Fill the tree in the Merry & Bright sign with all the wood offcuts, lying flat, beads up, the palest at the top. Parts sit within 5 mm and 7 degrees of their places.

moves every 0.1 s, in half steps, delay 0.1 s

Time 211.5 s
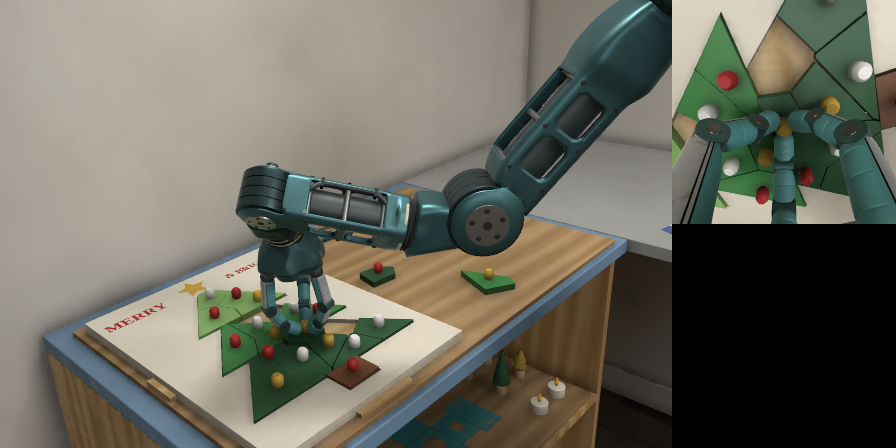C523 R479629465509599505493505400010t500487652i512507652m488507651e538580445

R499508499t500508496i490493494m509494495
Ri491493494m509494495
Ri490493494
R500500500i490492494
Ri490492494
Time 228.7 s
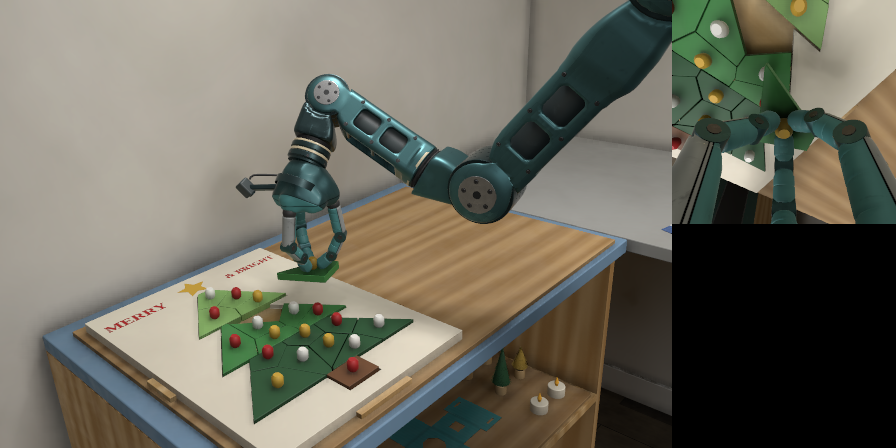C523 R478614486501600500556500583010t500487651i511506652m488507652e545581471

R408532484500462503500
R432538487500472503500
R463538495500484503500
R489532500
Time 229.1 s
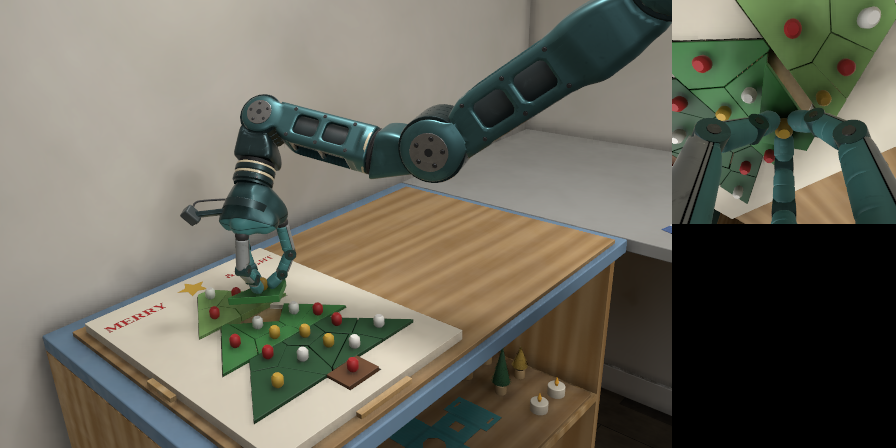C523 R461621482500600500534500594010t500487651i511506652m488507652e528566473

R500520503
hold
hold
hold
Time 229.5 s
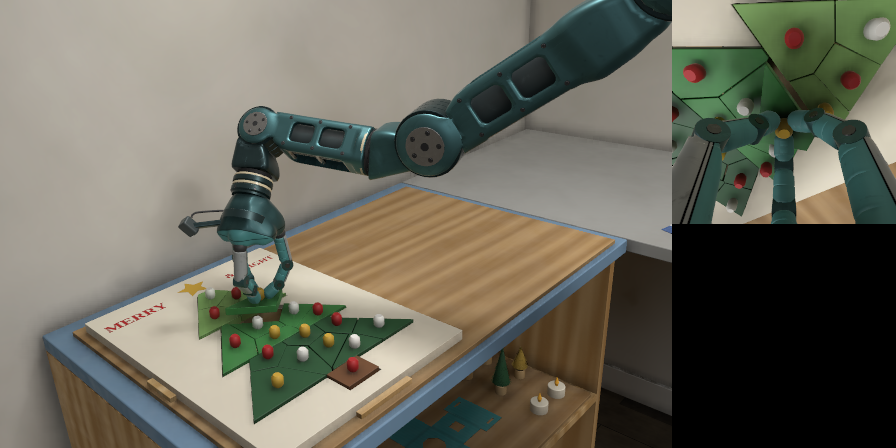C523 R460624482499600500533500594010t500487651i511506652m488507652e527564473

hold
R501506501500498500500
R501510501
R499512501501498501500
R499512501
